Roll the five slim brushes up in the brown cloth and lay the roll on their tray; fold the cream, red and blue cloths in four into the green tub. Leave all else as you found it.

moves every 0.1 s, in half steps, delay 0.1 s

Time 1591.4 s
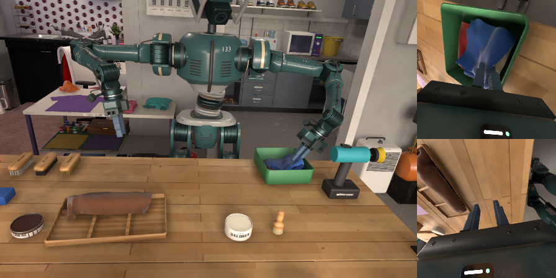C526 R426613484519597484497517598030e371552552 L592639501447585494584553510007e637562571

hold
hold
hold
L500500500500500500505
hold
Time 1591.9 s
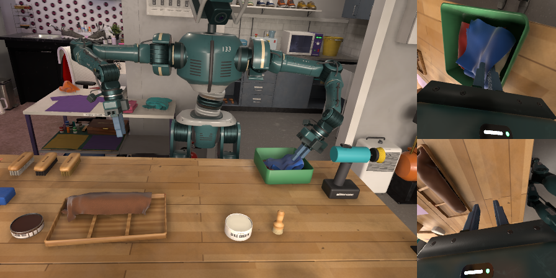C526 R426613484519597484497517598030e371552552 L592639501447585494584553510013e637562571

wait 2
L503496501
L507490501501500497500
L509486500
L510484502501500497503
L512482501500500496500
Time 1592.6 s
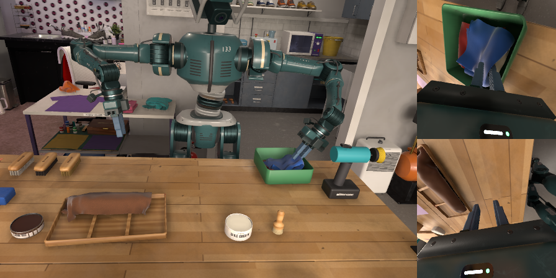C526 R426613484519597484497517598030e371552552 L593638501448585494585552510014e637561572

L513478501499500494500
L515474500499502492500
L518472501498506490500
L517470499499508487500
L514468498498512486504
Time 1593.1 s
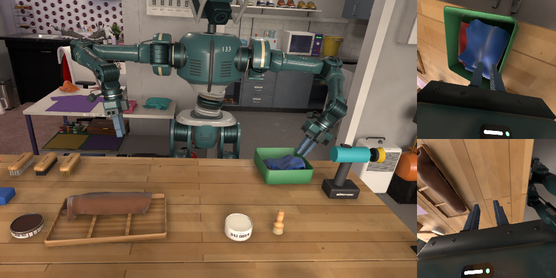C526 R426613484519597484497517598030e371552552 L597631501454588494588547508017e637558574

L507468495495516485500
L499468494493520484506
L494468492493524484500
L493472488495524483500
L494476487495522485500
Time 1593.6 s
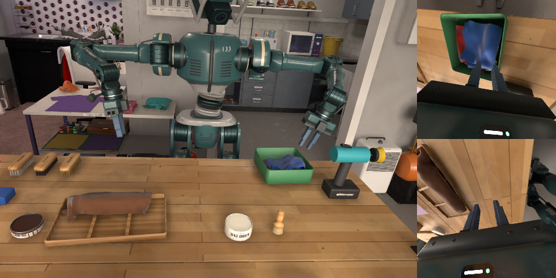C526 R426613484519597484497517598030e371552552 L598623500465594496594534494024e637558573

L496482491495518489500
L497490497498510495500
L497496499499504498503
hold
hold
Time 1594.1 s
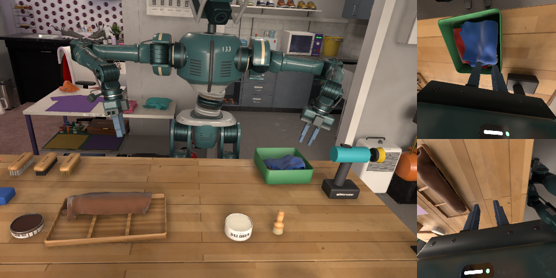C526 R426613484519597484497517598030e371552552 L597618498475597497595524478024e637560570

hold
hold
L496502500499506498500
L492504497498516496500
L488504497496522495500
L486502497495524493503
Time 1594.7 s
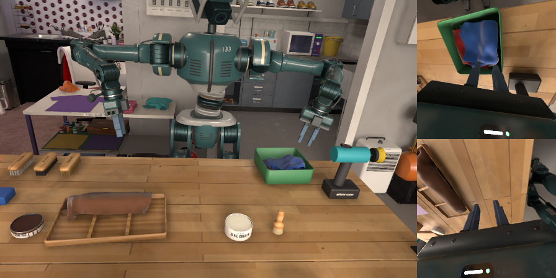C526 R426613484519597484497517598030e371552552 L596618498476597498593523472027e637561569

L483502496494528492500
L482504495494532492500
L481506495494532492500e495508478
L480506494494534492500e494508476
L480506494494536492500e493510475
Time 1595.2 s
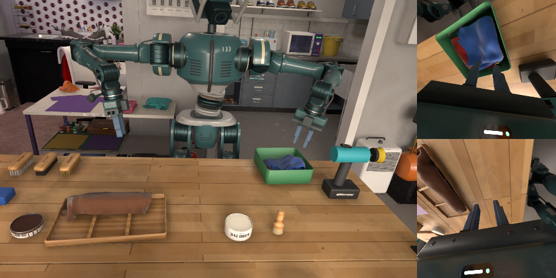C526 R426613484519597484497517598030e371552552 L591620497483598499584514447030e636563564

L479506496494536492503
L481504495493534490500
L481506495494534492500
L481506495495534493500
L481506497493532494500
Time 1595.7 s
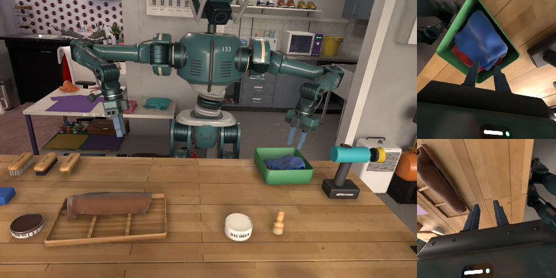C526 R426613484519597484497517598030e371552552 L586621495491600497562504421033e634566558

L483508496493530494500
L483510496494530496500
L481510497494532496500
L481512497494534496500
L481514497494534496500
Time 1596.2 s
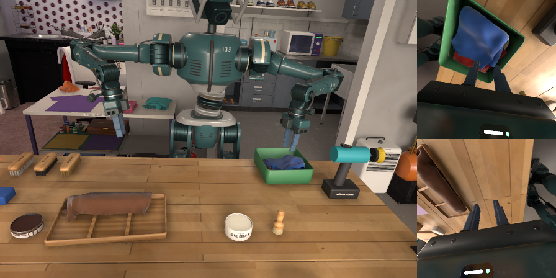C526 R426613484519597484497517598030e371552552 L581623494494600494535496407033e633569555

L483514496494532496500
L481514497494532496500
L481516497492534497500
L484516498492532497500
L484514498494530496500
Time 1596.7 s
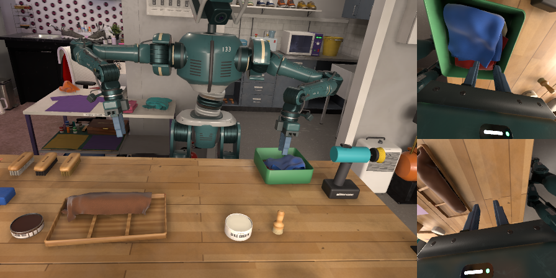C526 R426613484519597484497517598030e371553552 L576627493495599490507490401033e632571552

L483514496495530498500
L486514497495528498500
L488512499495524498500
L488510499495522498500
L488510499497518497500
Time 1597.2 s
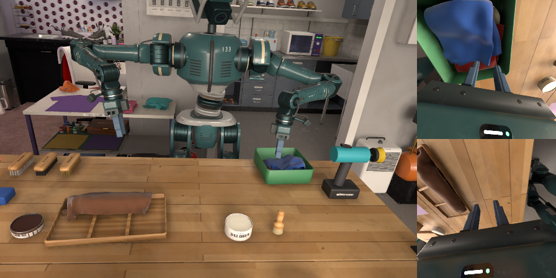C526 R426613484519597484497517598030e371553552 L572631493495599485477484404033e631573551

L493508499497514497500
L496504500
hold
hold
hold
